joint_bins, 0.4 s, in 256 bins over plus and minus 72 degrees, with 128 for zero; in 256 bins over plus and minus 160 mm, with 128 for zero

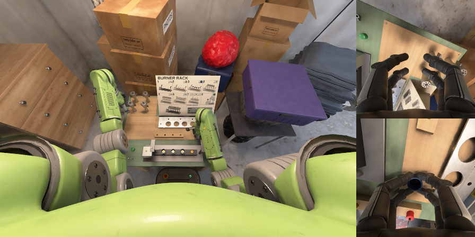R joints -11 -14 19 98 133 130 130, 391 -134 21, 0 0 -100, 97 25 0, 5, tips 20 -12 145, 18 10 146, -18 9 145, -18 -12 145. L joints 19 -8 76 37 131 132 -47, 509 342 163, 0 0 -100, 94 34 0, 30, tips 19 23 147, 18 -23 146, -18 -23 146, -18 23 146. Torso joints 786. Base. Head 0 62. Camera 97 1 807, 47 0 -88, 0 -100 0

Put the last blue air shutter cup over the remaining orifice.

122 125 134 132 119 141 126 0 128 129 127 128 128 128 128 128 128 128 128 128 128 128 128 128 128 128 128 61 128 128 128 128 128 128 128 128 128 128 128 128 128 128 128 128 128 128
